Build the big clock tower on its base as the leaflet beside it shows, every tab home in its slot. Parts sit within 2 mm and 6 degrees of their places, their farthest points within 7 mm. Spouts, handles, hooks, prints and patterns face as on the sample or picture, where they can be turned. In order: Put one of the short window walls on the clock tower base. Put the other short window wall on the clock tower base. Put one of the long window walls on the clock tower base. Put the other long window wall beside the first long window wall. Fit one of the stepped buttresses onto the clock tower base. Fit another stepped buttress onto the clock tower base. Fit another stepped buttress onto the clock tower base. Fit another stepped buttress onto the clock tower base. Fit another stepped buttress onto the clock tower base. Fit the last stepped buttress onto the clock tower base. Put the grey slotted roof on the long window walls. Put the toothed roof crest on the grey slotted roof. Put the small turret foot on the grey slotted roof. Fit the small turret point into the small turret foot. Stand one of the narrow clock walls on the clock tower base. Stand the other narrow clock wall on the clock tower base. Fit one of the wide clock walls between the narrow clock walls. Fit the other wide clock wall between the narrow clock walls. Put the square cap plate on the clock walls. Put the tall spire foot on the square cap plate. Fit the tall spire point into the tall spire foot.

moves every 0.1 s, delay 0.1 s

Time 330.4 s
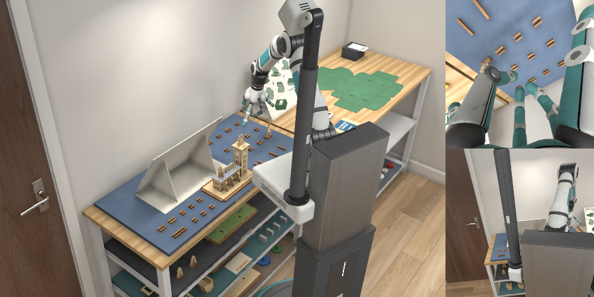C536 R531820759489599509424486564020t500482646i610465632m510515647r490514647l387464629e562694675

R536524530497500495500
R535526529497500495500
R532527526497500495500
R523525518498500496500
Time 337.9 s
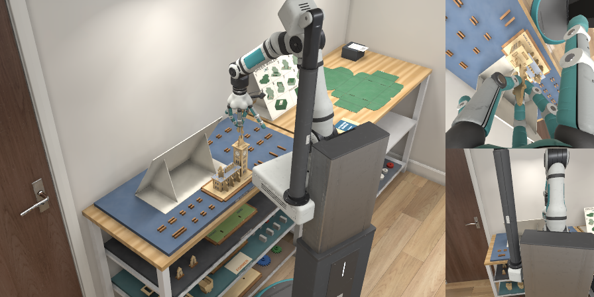C536 R513796701502600498436500423003t500492646i600467640m506508647r494509648l400468640e565676638

hold
hold
hold
R502499501t499514490m488484487
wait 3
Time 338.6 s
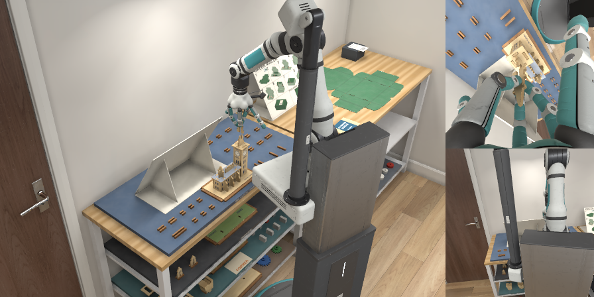C536 R513796702501600498436500424003t500492645i600467640m505508647r494509648l400468640e565676638

R503505499497500502500
R504509499495501503500t499514491
R503506500
R502501500499500501500
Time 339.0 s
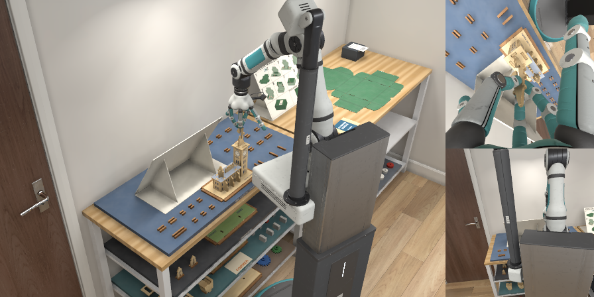C536 R513799701499600494435495424003t500492645i600467640m505508647r494509648l400468640e565676640

Rt499514491
Rt499514491
R501499499t499514491m488483486
Rt499514491r508492494
Rt499514491
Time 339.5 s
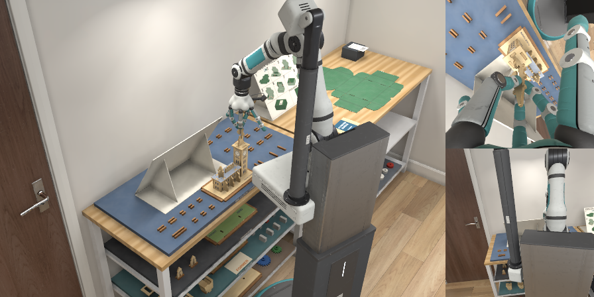C536 R513799701498600493435494424003t500492645i600467640m505508647r494509648l400468640e564676640

Rt499514491
Rt498514491
Rt498514491
Rt498514491
R502499500499500500500t498514491
R502499500498501501500t498514491
Rt498514491
Rt498514491
